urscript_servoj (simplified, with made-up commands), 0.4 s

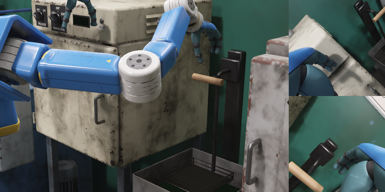R joints 56 70 -28 96 -119 67 -151, 688 -320 1343, 28 2 -96, 96 8 28, 56, tips 15 11 124, 21 82 126, 4 82 125. L joints 119 62 -72 122 94 -90 88, 441 38 1422, 0 0 -100, -100 0 0, 96, tips 15 12 123, 21 -106 124, 4 -106 125. Torso joints 799. Camera -372 -1272 1632, 62 73 -29, 77 -64 0
right: servoj([0.9769, 1.2219, -0.4961, 1.6680, -2.0687, 1.1686, -2.6359])
right: rq_move(106)
right: set_thumb([0.015, 0.011, 0.124])
right: set_index([0.021, 0.082, 0.126])
right: set_middle([0.004, 0.082, 0.125])
left: servoj([2.0781, 1.0781, -1.2522, 2.1364, 1.6367, -1.5732, 1.5331])
left: rq_move(0)
left: set_thumb([0.015, 0.012, 0.123])
left: set_index([0.021, -0.106, 0.124])
left: set_middle([0.004, -0.106, 0.125])
set_torso([0.799])

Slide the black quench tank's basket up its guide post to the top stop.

right: servoj([0.9503, 1.3000, -0.4516, 1.7583, -2.0117, 1.2035, -2.6037])
right: rq_move(85)
right: set_thumb([0.015, 0.008, 0.124])
right: set_index([0.021, 0.086, 0.126])
right: set_middle([0.004, 0.086, 0.125])
left: servoj([2.0762, 1.0781, -1.2534, 2.1334, 1.6349, -1.5720, 1.5297])
